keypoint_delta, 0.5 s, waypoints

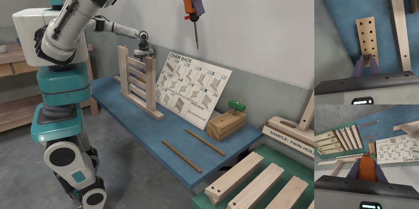R 119 44 667, 43 90 3, -26 8 96, 42. L -92 504 1392, 0 100 0, -89 0 -46, 20. Base. Camera 563, 0 49 87, 100 -1 0

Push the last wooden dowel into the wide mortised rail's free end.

R500499500497501510502499490 L500500500518500509482500490
